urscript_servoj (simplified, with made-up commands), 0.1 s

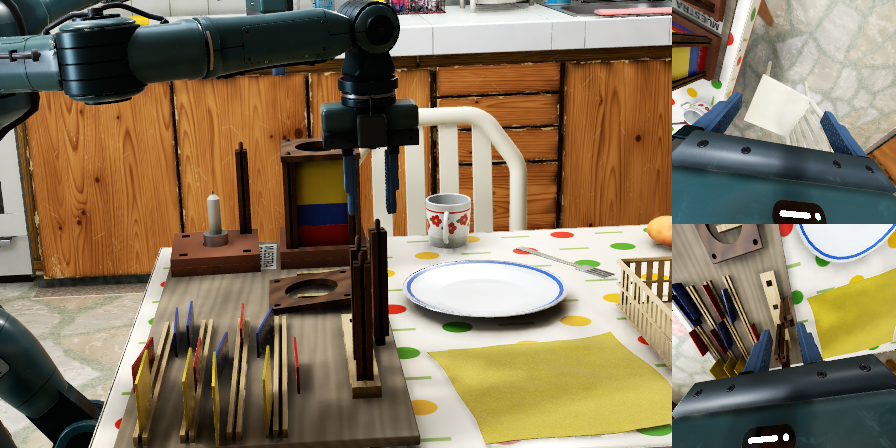R joints 95 31 -93 55 -86 91 -66, 610 -271 195, 1 0 -100, 100 0 1, 34. L joints 111 60 -99 87 -80 100 -138, 487 371 279, 1 0 -100, -26 97 0, 110. Torso joints 346. Base. Camera 515 -1469 532, 4 96 -29, 100 -5 -3
right: servoj([1.6531, 0.5426, -1.6269, 0.9537, -1.5094, 1.5918, -1.1586])
right: rq_move(175)
left: servoj([1.9408, 1.0417, -1.7263, 1.5099, -1.3992, 1.7389, -2.4087])
left: rq_move(0)
set_torso([0.346])
set_base([0.000, 0.000, 0.0000])

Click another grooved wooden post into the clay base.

right: servoj([1.6612, 0.5379, -1.6259, 0.9437, -1.5072, 1.6008, -1.1202])
